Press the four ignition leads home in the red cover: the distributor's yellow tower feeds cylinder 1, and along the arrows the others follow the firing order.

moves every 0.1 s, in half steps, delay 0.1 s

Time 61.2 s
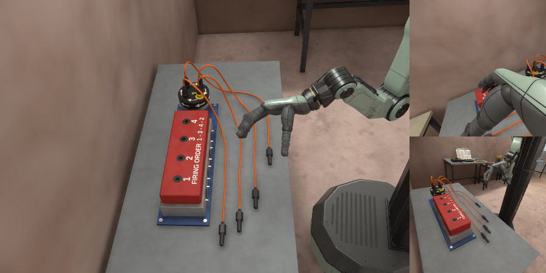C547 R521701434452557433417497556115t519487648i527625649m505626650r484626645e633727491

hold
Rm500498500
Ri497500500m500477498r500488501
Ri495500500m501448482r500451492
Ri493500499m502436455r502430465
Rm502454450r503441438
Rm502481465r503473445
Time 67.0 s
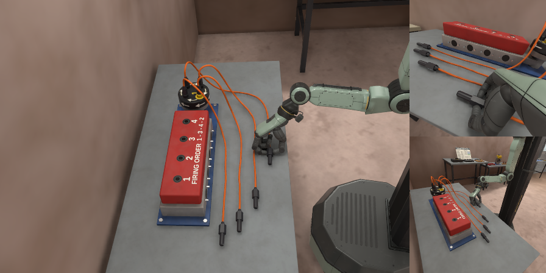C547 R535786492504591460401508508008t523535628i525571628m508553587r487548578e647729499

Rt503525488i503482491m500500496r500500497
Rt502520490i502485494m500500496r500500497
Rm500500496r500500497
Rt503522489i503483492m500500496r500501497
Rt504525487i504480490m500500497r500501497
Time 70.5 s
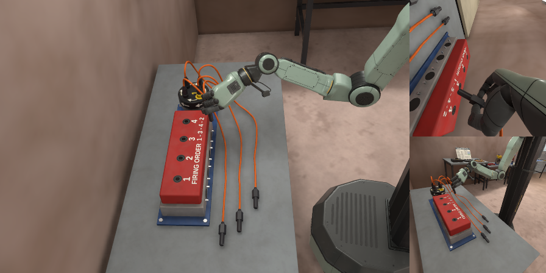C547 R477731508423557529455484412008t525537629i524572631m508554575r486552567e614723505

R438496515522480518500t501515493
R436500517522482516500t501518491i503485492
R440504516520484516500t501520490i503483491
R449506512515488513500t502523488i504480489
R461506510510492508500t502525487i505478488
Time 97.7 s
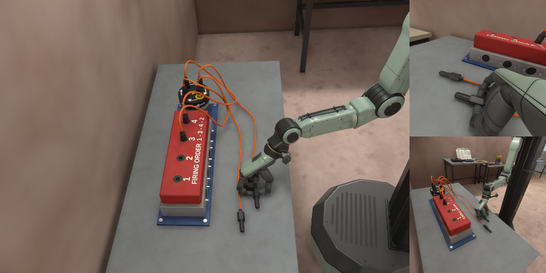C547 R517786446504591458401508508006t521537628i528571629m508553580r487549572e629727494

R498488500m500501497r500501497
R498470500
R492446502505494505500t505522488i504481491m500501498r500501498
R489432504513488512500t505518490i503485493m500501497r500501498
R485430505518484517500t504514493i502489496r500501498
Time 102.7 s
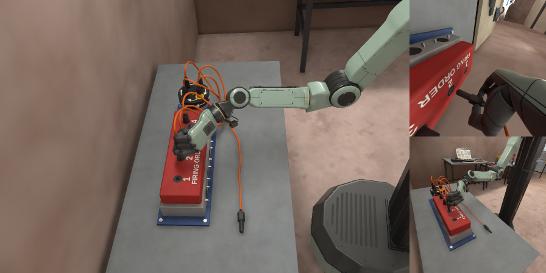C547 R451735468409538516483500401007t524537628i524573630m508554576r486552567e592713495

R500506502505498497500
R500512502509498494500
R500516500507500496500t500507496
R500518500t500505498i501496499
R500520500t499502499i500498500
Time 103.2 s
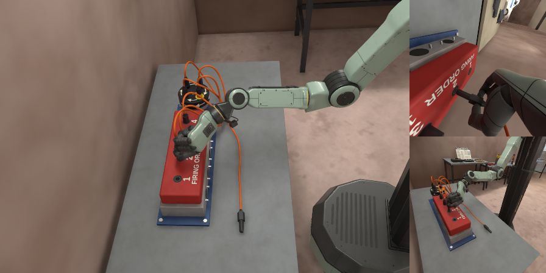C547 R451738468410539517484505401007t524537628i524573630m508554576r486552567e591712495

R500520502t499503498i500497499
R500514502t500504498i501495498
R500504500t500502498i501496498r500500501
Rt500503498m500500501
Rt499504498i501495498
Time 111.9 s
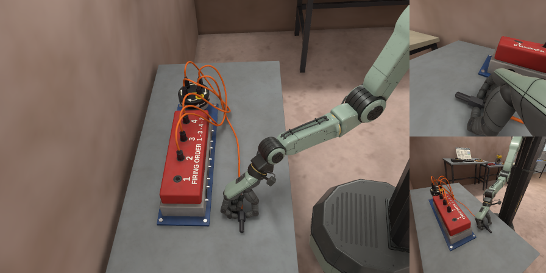C547 R503786424505590456400507504013t522530629i524572630m507553590r487548580e609720484

Rt502520492i503484490m501499496r500500496
Rt502522491i504482489
Rt501517492i503485492m500500496r500500496
Rt501517492i503484494m500500496r500500497
Rt502520490i504482492m500500496r500500497
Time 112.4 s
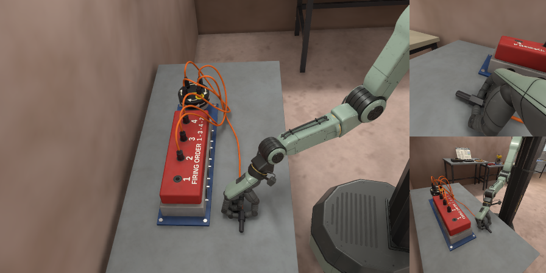C547 R503786425505590456400508504007t523535629i525570628m508552586r487548576e609720484

Rt502522488i504479489m500500496r500501497
Rt503524487i505477487m500500496r500501497
Rm500500496r500501497
R500490500m500500497r500501497
R498474500m500501497
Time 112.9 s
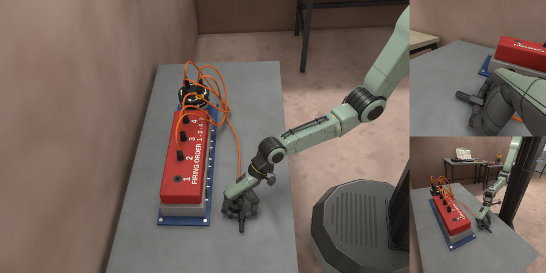C547 R503786425505590456400508504006t523536629i524570629m508552579r487549571e609720484

R494454501505494505500t502522487i504479488r500501498
R493436504513488512500t502518490i504482491m500501498r500501498
R490432502517484515500t501513492i502486494m500501497r500501497
R486438503520480518500t501511493i502488495m500501498r500501498
R483444506520480520500t502514492i503485493
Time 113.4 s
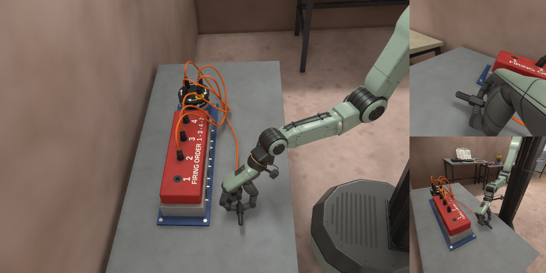C547 R502773426502593464400500497007t522536629i524571630m508554575r486551567e610721484

R483450506520480520500t502516490i503483491m500500501r500501501
R483454506520478520500t502519489i504480490
R483458506520478520500t503521487i501478487
R481462506522480520500t505523486i498477486m500500501
R479464506523480522500
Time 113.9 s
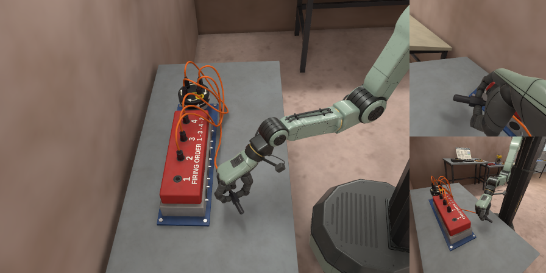C547 R496760428488598482405484475007t520537629i526570630m508554575r486552567e609720483

R479466506521480522500t505523486
R479466506520480520500t505523486
R479466508520480520500
R479468508520478520500
R477472509521478522500
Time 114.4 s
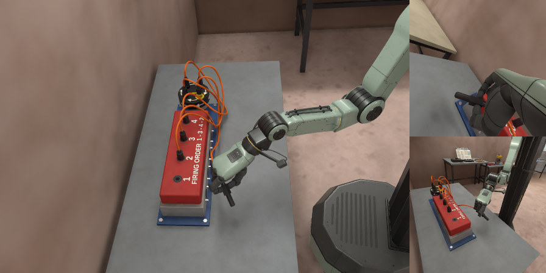C547 R490750431470596499416473453007t522537629i525571630m508554575r486552567e608719482

R475472509521480522500
R475474509520480520500
R475474509520480520500
R473476510523480522500
R473476510523480522500
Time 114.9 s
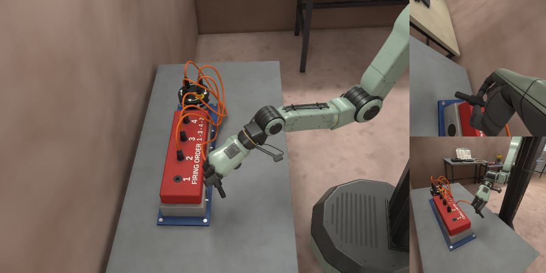C547 R482742434451587510433470432007t522537629i525571630m508554576r486552567e606718483

R472478512520480520500
R472478512520480520500
R470480512520478520500
R468482513522478520500
R464484515521480522500
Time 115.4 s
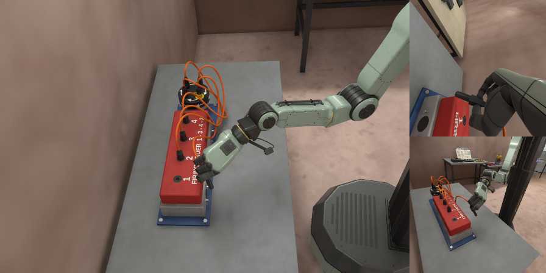C547 R473736437433573515454475415007t522536629i525571630m508554576r486552567e602717484

R462484516521480522500
R460488516523478522500
R458490517522478520500
R455494517520480520500
R449498521520480520500
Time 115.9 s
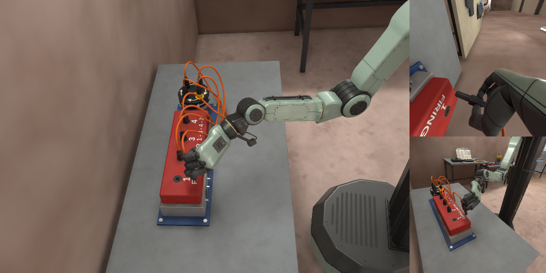C547 R462731441417555513477487404007t523536629i525571630m508554576r486552567e596714486

R451502520518482519500
R457506519515486515500
R472508514510490508500
R489502506505496503500
hold
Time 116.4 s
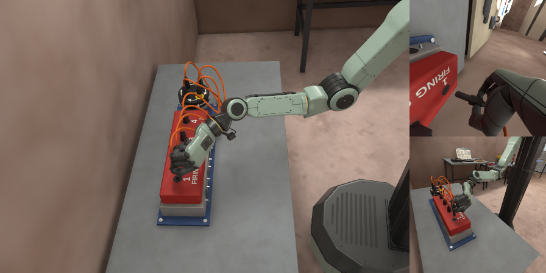C547 R450732446409540507492499400007t523536629i525571630m508554576r486552567e587708488

hold
hold
hold
R500508498t504522486i504479488
R502514498t503518489i503483492
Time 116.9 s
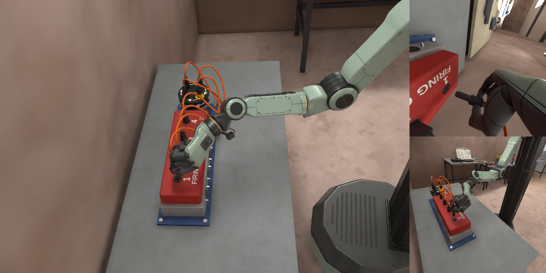C547 R450732446409540507492500400007t523536629i525571630m508554576r486552567e587708488

R504516497498500498500t502514491i502486494
R502516500t501512492i502488495
Rt500510493i502489496
R500502500t500509494i502490496
Rt499508495
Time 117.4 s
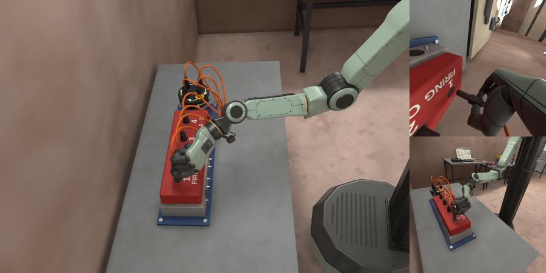C547 R450735445409540507492499400008t525536629i524572631m508554576r486552567e587708488

Rt499507496i502491496
Rt499506496
R500500502504500499500i501491496
R500500502508500500500
R502498500510500500500t499505496
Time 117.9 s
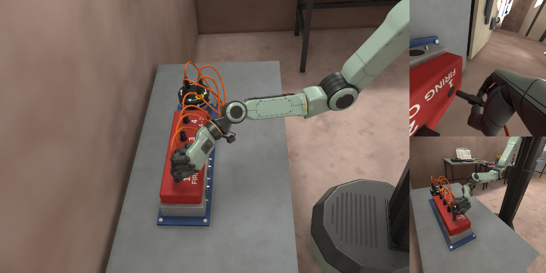C547 R450735446409541507492500400008t525536629i524573632m508554576r486552567e587708488

R502500500510500500500t498504497i501493497
Rt498501498i501495498
R500498502502500500500t498500498r500499501
Rt498501498i501493497m500500501
Rt498503498
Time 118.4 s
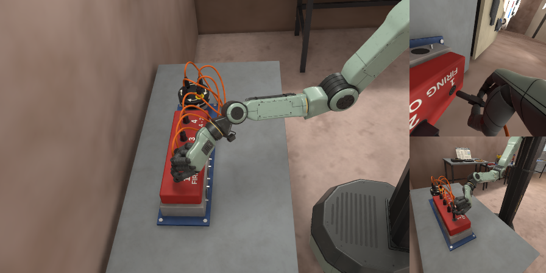C547 R450735446409540510492506401009t524535628i524573632m508554576r486552567e587708487

R500500500i501493497
Rt499505497i502492496
R500500500t499506497i502491496m500500499
R500506500498500498500
R502512500493500495500
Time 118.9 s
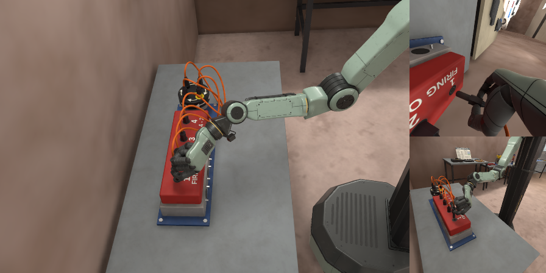C547 R450735446409540510492506401008t524536629i524572631m508554576r486551568e587708487

R500516500
R500520500
R500522500
R502522500
hold
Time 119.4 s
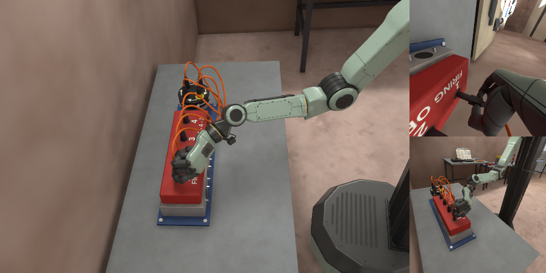C547 R450740446410542509492503400008t524536629i524572631m508554575r486551568e586708487

hold
R500500500
hold
Rt499508495i502488494m500500501
R500502500t500516491i503481489m500499502r500500501
R500506500t501523487i505475484
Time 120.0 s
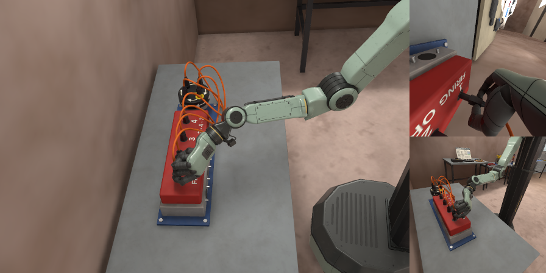C547 R450742446410542509492503400008t524536629i524572631m508554576r486551568e586708487

R500516502m499500500
R503526504t501524487i503474484m500501499r500500499
R503532504t503524487i505475485
R503540505
R504544507
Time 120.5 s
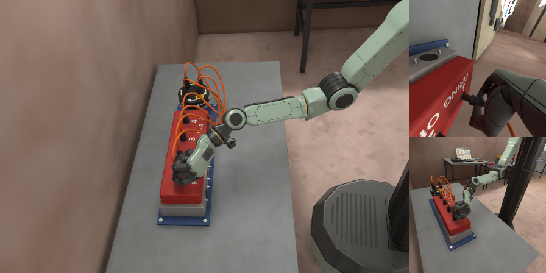C547 R450744445409542508492502400006t522537628i524571630m508554576r486551568e586707487

R506548507
R507556507
R507562507
R506554507
R507534507
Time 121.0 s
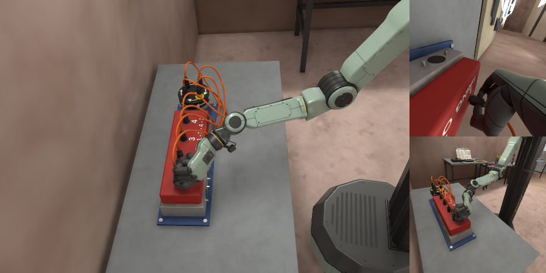C547 R450750446410542508492502400006t520538628i524572631m508554576r486551568e585706487

hold
hold
R507522507t503512494i503485493
R507510507t500500499i500499500
R507506507t500499500i500499500
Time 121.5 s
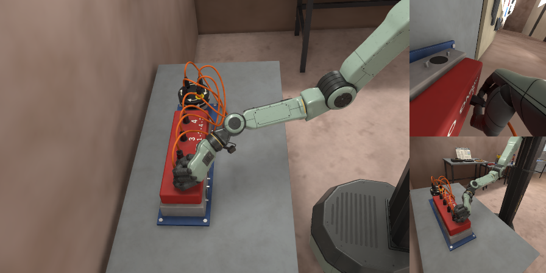C547 R450750446410542508492502400006t520538628i524572631m508554576r486551568e585706487

R507500505i500499500
Rt500499500i500498499
R505496503t500498500i501498498
R515488503t500495500i500502498m500500501r500500501
R531478500t501492502i500507497m500499506r500498506
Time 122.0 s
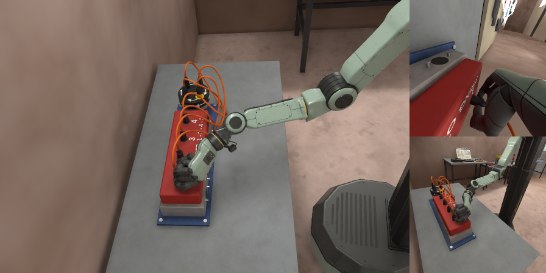C547 R451750446410542509492503400010t520536628i523576633m508554576r486551568e586708487

R547466499t501490501i499511497m500498509r500499506
R556456497t501490502i499512499m500498509r500499507
R558444494i499507500m500500507r500499506
R560434494t500498499r500499505
R558428494t501501499r500499503
